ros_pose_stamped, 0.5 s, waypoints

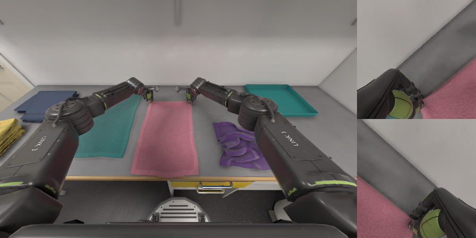R 720 -68 827, 6 2 -100, 99 10 7, 0, tips 16 33 124, 21 48 125, 4 49 126, -13 47 122, -28 49 109. L 721 184 828, 7 -1 -100, -99 10 -7, 0, tips 16 -37 124, 22 -50 125, 4 -49 126, -12 -47 122, -27 -50 110. Base. Head 0 49. Camera 103 1 1346, 66 0 -75, 0 -100 0
right_pose: {position: {x: 0.7195, y: -0.0682, z: 0.8267}, orientation: {x: 0.670, y: 0.742, z: 0.028, w: 0.017}}
right_gripper: {position: 0.0004}
right_thumb: {thumb_x: 0.0156, thumb_y: 0.0329, thumb_z: 0.1239}
right_index: {index_x: 0.0211, index_y: 0.0481, index_z: 0.1249}
right_middle: {middle_x: 0.0042, middle_y: 0.0487, middle_z: 0.1258}
right_ring: {ring_x: -0.0129, ring_y: 0.0468, ring_z: 0.1219}
right_little: {little_x: -0.0276, little_y: 0.0488, little_z: 0.1093}
left_pose: {position: {x: 0.7211, y: 0.1837, z: 0.8282}, orientation: {x: -0.671, y: 0.740, z: -0.029, w: 0.022}}
left_gripper: {position: 0.0000}
left_thumb: {thumb_x: 0.0156, thumb_y: -0.0372, thumb_z: 0.1238}
left_index: {index_x: 0.0216, index_y: -0.0496, index_z: 0.1254}
left_middle: {middle_x: 0.0042, middle_y: -0.0487, middle_z: 0.1259}
left_ring: {ring_x: -0.0125, ring_y: -0.0472, ring_z: 0.1217}
left_little: {little_x: -0.0272, little_y: -0.0495, little_z: 0.1096}
base: {forward: 0.0000, left: 0.0000, turn_left: 0.000}
head: {pan: -0.001, tilt: 0.849}

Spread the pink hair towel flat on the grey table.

right_pose: {position: {x: 0.7258, y: -0.0689, z: 0.8301}, orientation: {x: 0.669, y: 0.742, z: 0.042, w: 0.033}}
right_gripper: {position: 0.0000}
right_thumb: {thumb_x: 0.0208, thumb_y: 0.0762, thumb_z: 0.0998}
right_index: {index_x: 0.0180, index_y: 0.0230, index_z: 0.1112}
right_middle: {middle_x: 0.0055, middle_y: 0.0348, middle_z: 0.1177}
right_little: {little_x: -0.0275, little_y: 0.0495, little_z: 0.1093}
left_pose: {position: {x: 0.7278, y: 0.1842, z: 0.8329}, orientation: {x: -0.671, y: 0.740, z: -0.045, w: 0.034}}
left_thumb: {thumb_x: 0.0214, thumb_y: -0.0804, thumb_z: 0.0979}
left_index: {index_x: 0.0175, index_y: -0.0236, index_z: 0.1111}
left_middle: {middle_x: 0.0053, middle_y: -0.0340, middle_z: 0.1173}
left_ring: {ring_x: -0.0125, ring_y: -0.0479, ring_z: 0.1217}
left_little: {little_x: -0.0271, little_y: -0.0495, little_z: 0.1096}
base: {forward: -0.0007, left: 0.0000, turn_left: 0.000}
head: {pan: 0.001, tilt: 0.849}
